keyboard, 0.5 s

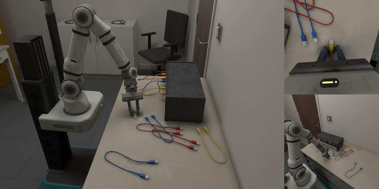R -52 730 1028, 11 88 -46, -97 0 -25, 30. Base. Camera 745, -1 51 86, 100 1 0

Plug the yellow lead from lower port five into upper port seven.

> w1 x30
